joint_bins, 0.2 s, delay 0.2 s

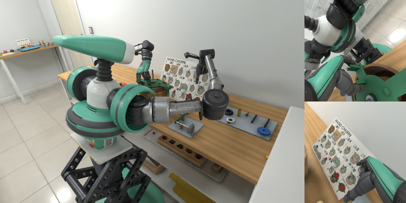R joints 101 53 -69 93 87 -66 16, 626 -172 222, 0 17 -99, 90 43 7, 70, tips 16 -12 123, 15 104 124, 6 43 74, -10 40 66, -21 40 59. L joints 112 36 -78 104 134 -101 -102, 385 50 227, 12 -20 -97, 99 8 10, 60, tips 15 -11 124, 24 -86 126, 6 -86 125, -10 -43 56, -22 -42 51. Torso joints 153. Base. Camera -267 -662 669, 60 61 -52, 68 -73 -9

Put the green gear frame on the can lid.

128 128 128 128 128 128 128 188 128 128 128 128 128 128 128 128 128 128 128 128 128 128 128 128 128 128 128 128 128 128 181 128 131 128 128 126 128 128 124 128 128 128 128 128 128 128 128 128 128 128
